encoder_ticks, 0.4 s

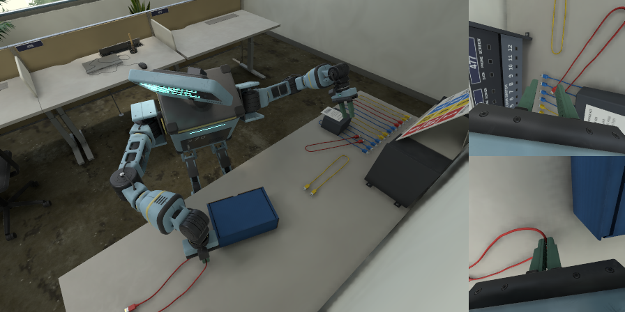R joints 126 23 -90 66 -94 86 -136, 673 -166 39, 16 -1 -99, 2 100 -1, 4. L joints 150 117 -79 107 -90 90 -93, 323 660 179, 60 9 -79, -78 -12 -61, 34. Torso joints 328. Base. Camera 992 -138 912, -64 20 -74, 34 94 -4
3481,2305,1022,2794,976,3028,501,4,3750,3380,1149,3269,1022,3067,995,34,328,0,0,2048

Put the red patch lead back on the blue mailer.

3460,2183,1014,2630,958,3006,524,5,3750,3380,1149,3269,1022,3067,995,34,328,0,0,2048
